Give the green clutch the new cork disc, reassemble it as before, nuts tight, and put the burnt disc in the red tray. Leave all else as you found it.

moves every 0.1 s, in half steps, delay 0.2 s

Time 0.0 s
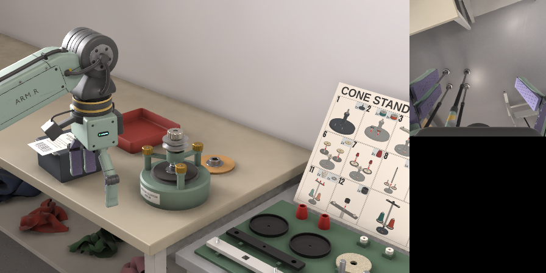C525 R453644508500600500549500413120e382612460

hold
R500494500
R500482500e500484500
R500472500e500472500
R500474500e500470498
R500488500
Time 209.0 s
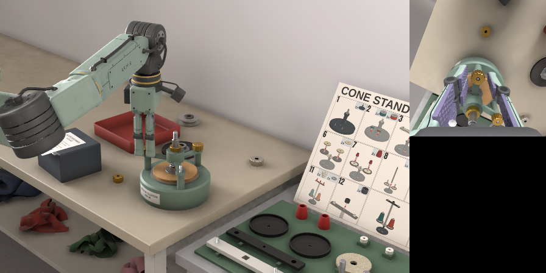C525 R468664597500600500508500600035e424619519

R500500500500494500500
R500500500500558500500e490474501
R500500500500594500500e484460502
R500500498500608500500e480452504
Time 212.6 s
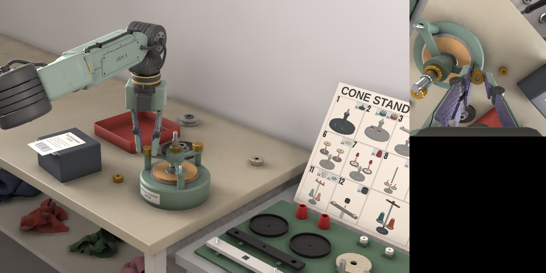C525 R467664597500600500400500507024e419606520

hold
hold
hold
R500492500
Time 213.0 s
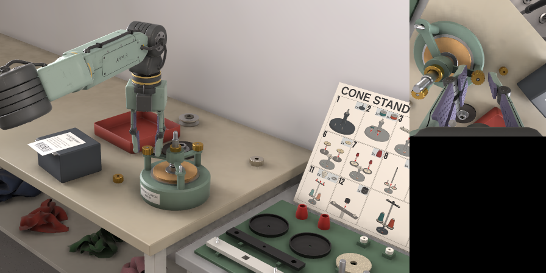C525 R468664597500600500400500507037e419606520

R500480500
R498468500500494500500
R492464503500484500500
R485468506498464500500
R475478513500438500500
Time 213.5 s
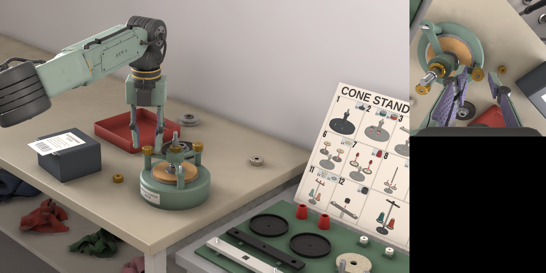C525 R467660597500600501400500505037e419605520

R468488516500416500500
R464496517500398500500e520540497
R462500517498388500500e520536499
R462504517498386500500e512516502
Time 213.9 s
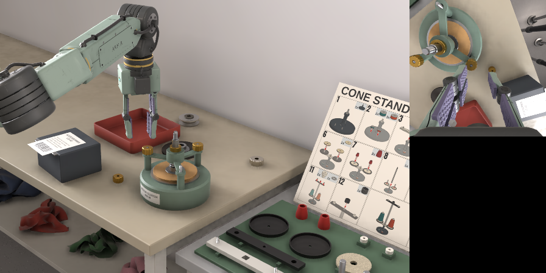C525 R462655599501600500407501464037e420609520

R464510517500384502500e504506499
R466516514500384502500e504510499
R473524511500386500500e504512499
R479532509500386500500e508522499
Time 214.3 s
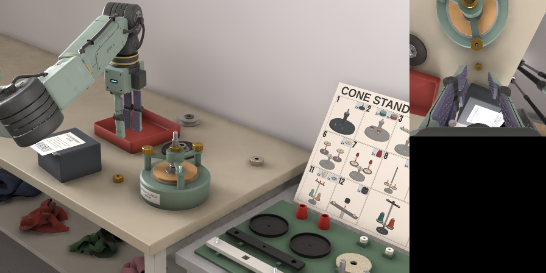C525 R454656603500600500465500406037e423614520

R487538506500386500500e504516499
R492540503500384500500e510534499
R498540500500384500500e508530499
R500542500500382500500e508534497
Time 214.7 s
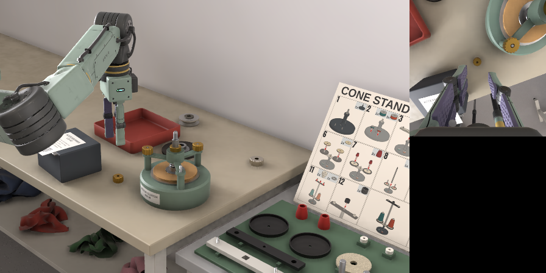C525 R450662605500600500547500412037e424617519

R500540500500390500500e510540499
R500542502500400500500e503526496
R500538500500424500500e500512500
R500532500500450498500e500514498
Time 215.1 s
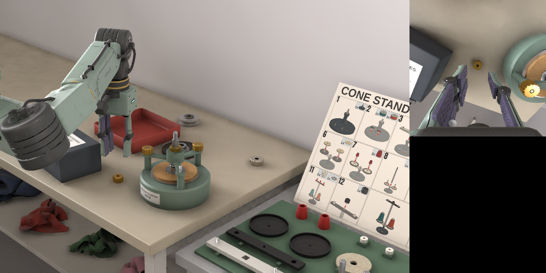C525 R449671605500600500597500477037e426625519

R498522500500472500500
R500510500500488500500
hold
hold
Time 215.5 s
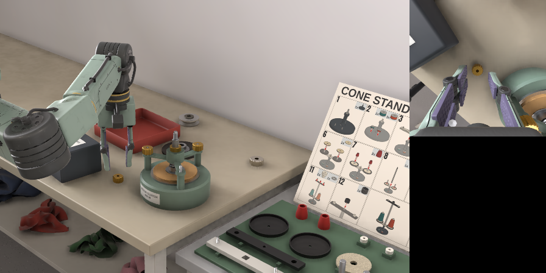C525 R449678605500600500598500518037e426629518

R500510500
R500520500
R500530500
R500534500
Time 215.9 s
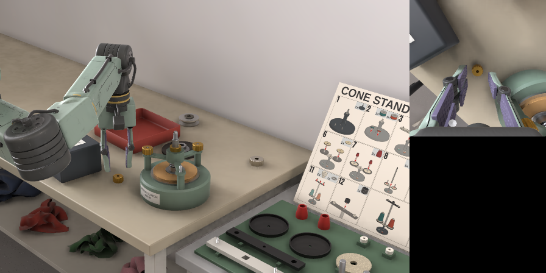C525 R449678605500600500598500520037e426629518

R500530500
R500522500500500500478
hold
hold
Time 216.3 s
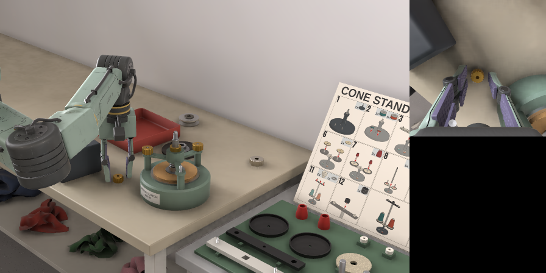C525 R449686605500600500598500520037e426633518

R500500500
hold
hold
hold
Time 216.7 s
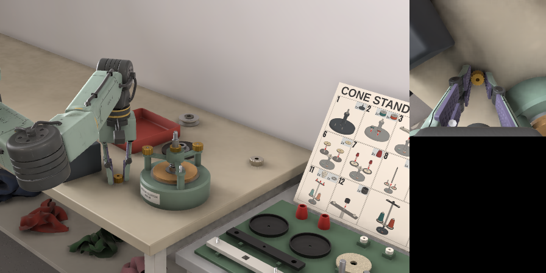C525 R449687605500600500598500520024e426634518

hold
R500498500
R500490500
R500476500e498478500
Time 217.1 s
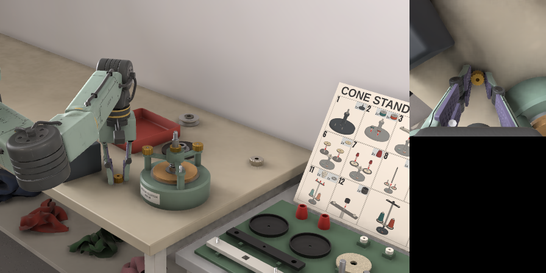C525 R449687605500600500598500520023e426634518

R500454500500494500500
R500430500500484500500
R500406498500470500500e497452506
R502390498500460500500e489424509
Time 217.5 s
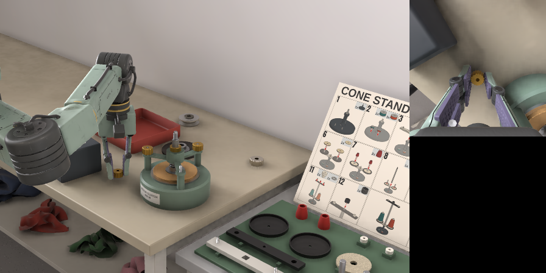C525 R449683605500600500598500520023e426630518

R505380495500446500500e479410511
R513386490500432500500e483430512
R535402473500422500500e483452508
R557424457498416502500e480464501
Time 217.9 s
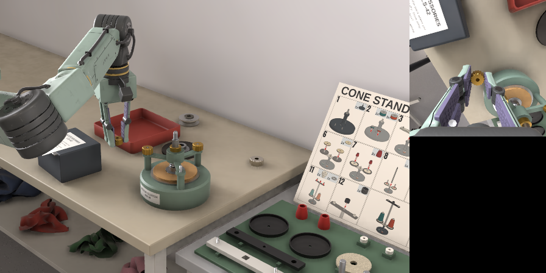C525 R450659604501600500588499548023e424616519

R577456438498414500500e479476497
R592482428500414500500e489498493
R597498423500414498500e495508495
R597508423500414498500e496502497
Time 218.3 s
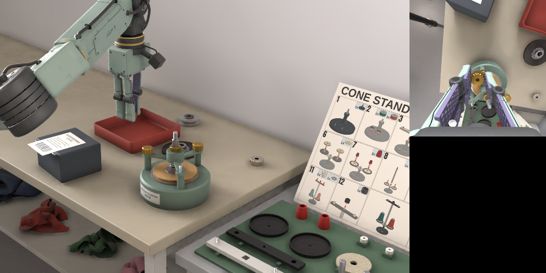C525 R461643596499600500544500590023e420608520

R582524433500420498500e504512498
R564540448498430496500e513536494
R544558464498440496500e513550490
R528564478500452498500e501530490
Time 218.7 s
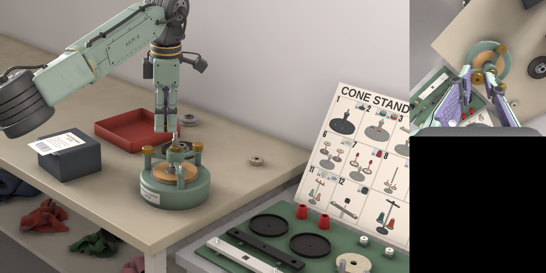C525 R480644581499600501484499599023e420610519

R513556490500468500500e491508491
R505540495500480498500e493502495
R502520500
R500506500
